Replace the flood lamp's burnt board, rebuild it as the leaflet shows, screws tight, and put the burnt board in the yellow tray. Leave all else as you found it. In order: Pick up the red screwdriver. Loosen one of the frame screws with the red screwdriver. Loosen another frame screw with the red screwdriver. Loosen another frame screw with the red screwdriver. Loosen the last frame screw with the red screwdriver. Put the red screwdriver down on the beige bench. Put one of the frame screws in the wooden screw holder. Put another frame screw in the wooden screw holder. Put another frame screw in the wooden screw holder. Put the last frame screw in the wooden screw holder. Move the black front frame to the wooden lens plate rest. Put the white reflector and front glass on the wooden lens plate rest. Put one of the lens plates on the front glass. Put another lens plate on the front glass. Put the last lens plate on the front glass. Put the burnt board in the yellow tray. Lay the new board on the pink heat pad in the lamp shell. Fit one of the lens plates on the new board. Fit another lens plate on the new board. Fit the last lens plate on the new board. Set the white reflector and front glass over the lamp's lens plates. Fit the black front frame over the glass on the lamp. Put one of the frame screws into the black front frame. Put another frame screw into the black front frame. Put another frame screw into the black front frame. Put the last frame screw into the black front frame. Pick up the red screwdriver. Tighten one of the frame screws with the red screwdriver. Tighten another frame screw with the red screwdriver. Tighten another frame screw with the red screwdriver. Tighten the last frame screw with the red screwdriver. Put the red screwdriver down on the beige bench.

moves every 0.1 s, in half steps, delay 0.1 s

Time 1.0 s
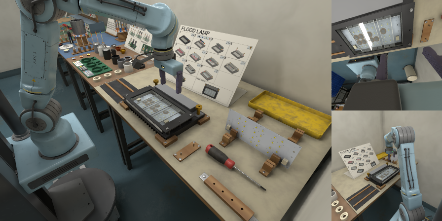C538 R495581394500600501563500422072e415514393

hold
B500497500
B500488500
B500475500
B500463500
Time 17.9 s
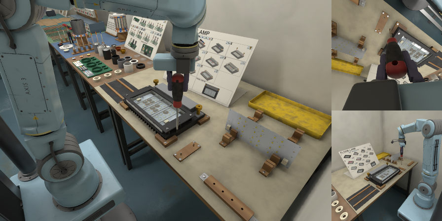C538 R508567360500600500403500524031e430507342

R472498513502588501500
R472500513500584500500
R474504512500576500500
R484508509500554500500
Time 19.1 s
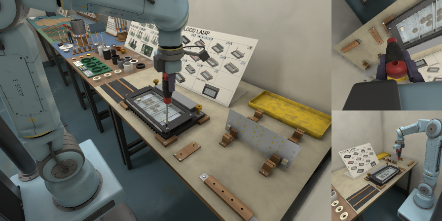C538 R501570366500600500462500592031e425506339

R502512501
R500510500
hold
hold
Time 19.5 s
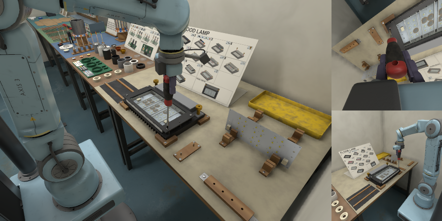C538 R501572366500600500462500592031e426506340

R502506507501458498500
R505506515501414498500
R505506517500400500500
R502504518500398500500
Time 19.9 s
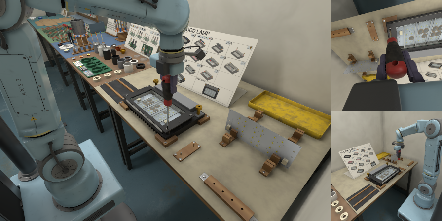C538 R501572367500600500428500570031e426506340

R498504516500396500500
R494504515500398500500
R493504514500398500500
R489504513500396500500
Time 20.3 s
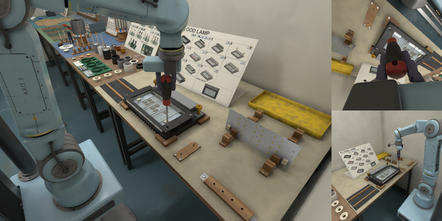C538 R501572371500600500400500500031e427506341

R488504510500398500500
R485504505500398500500
R486504503500398500500
R485504501500396500500
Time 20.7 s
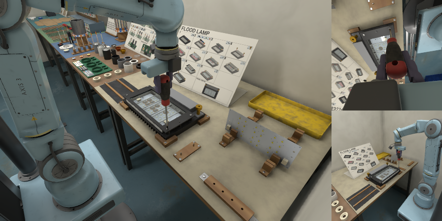C538 R498572373500600500429500430031e425506340

R485504499501400498500
R487504495501400498500
R488504493501400498500
R490504492501404498500
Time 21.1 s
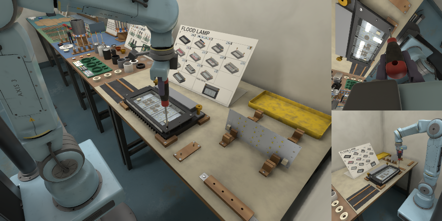C538 R494572372499600500496500400031e423506338

R492504493501430498500
hold
R500504500501494498500
R502504501
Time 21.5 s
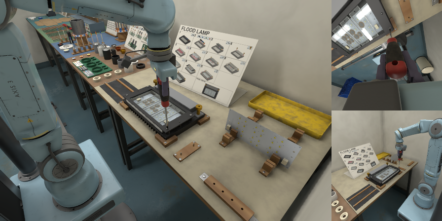C538 R493572371500600500536500407031e421506337

R502504501501498498500
R500504496501470498500
R496504488501432498500
R497504484501412498500
R499504485500406500500
